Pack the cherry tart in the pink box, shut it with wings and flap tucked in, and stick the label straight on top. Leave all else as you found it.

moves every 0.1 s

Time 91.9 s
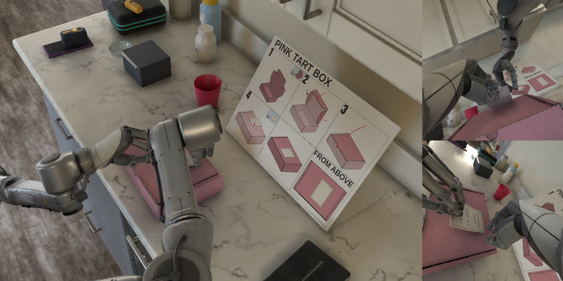C545 R494717451500600500505500600012t516536634i525564635m506565635r489565631e490670336 L469715450584549523459586471000t517458635i525446636m507445636r488449632e348759459

R484495520 L496514499t499489496
R484500518m501500500 L496511498t499489496
R485505515 L496508498t499489496e495502500
R487512511 L498505498t499489496
R489518507 L499502500t499489496
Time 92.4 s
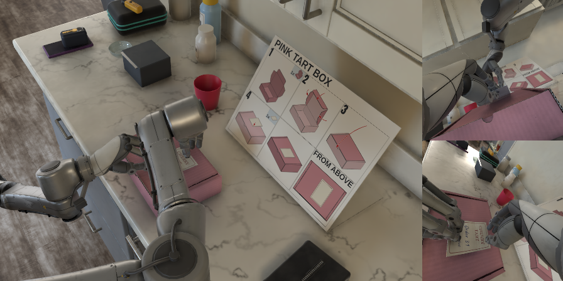C545 R487720459500600500505500600013t516536634i525564635m507565635r489565631e489672345 L468720449584548523459586471000t517458634i525446636m507446636r488449632e344761458

R492518503e499509505 Lt499489496
R495514501 Lt499489497
R497508500 Lt499490497
R497506499t500501500 Lt499489497i499505498m499505497
L499499500t499489496
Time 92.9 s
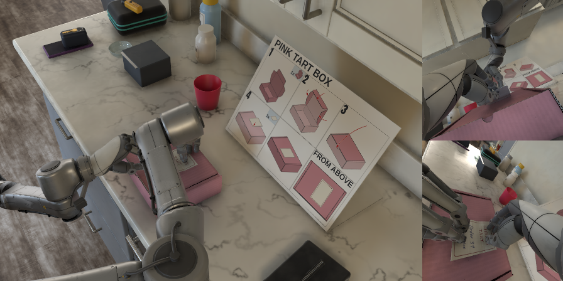C545 R485724460501600500505500600012t516536634i525564635m507565635r489565631e488674346 L468720449584548523459586471000t517458635i525446636m507446636r488449632e344761458

Lt499489496
Lt499490496
Lt499490497
Lt499489497
Lt499489497
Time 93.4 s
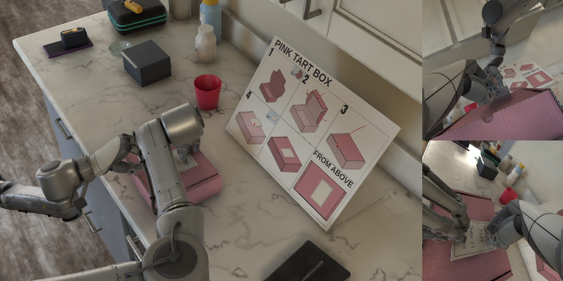C545 R485724460501600500505500600012t516536634i525564635m507565635r489565631e488674346 L468720449584548523458586471000t517458635i525446635m506446636r488449632e344761458

Ri500501501 Lt499489497
L498499500t499490496
Rt500501500 Lt499490496
Lt499490496
Rt500502500 Lt499489497
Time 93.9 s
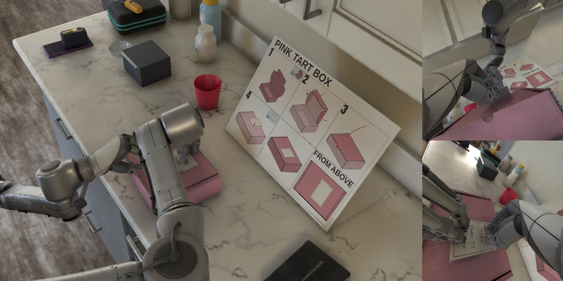C545 R485724460501600500505500600012t516536634i525564635m507565635r489565631e488674346 L467720449584548523458586471000t517458634i525446635m506445636r488449632e344761458

Lt499489497
L499499500t499493498i499503499m500503498
L500499501499500501500t500499500i500501500m500501500
R498506499 L501498501498500503500t500501500i500499500m500499500
Ri500502500 L502498502498500505500r500499500
